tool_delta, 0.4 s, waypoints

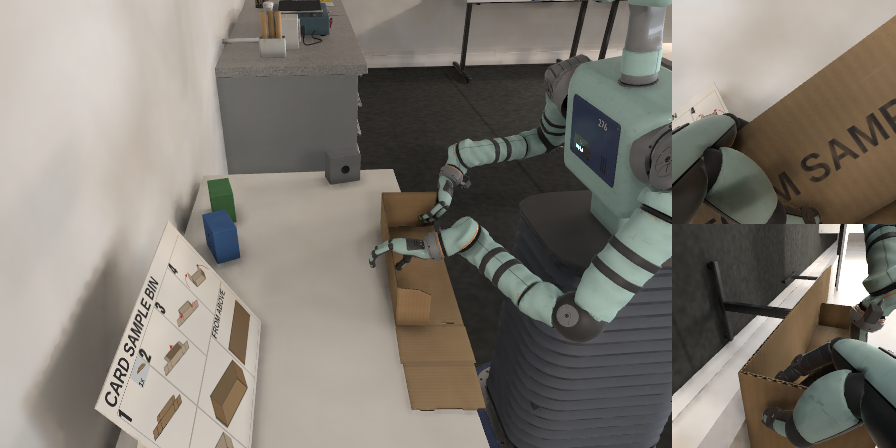R 233 749 1230, -71 71 -3, 2 -2 -100, 7, tips 13 33 103, 20 52 105, 2 52 105. L 105 736 990, -53 83 16, 85 52 12, 41, tips 13 -12 104, 18 -67 105, 3 -66 105. Base. Camera 1511, 0 53 85, 100 1 0

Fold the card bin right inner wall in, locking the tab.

R504502494501500499518t500487501i501511500m500510500 L496501506500500500498t498499500i500501501m500500500 B500500500
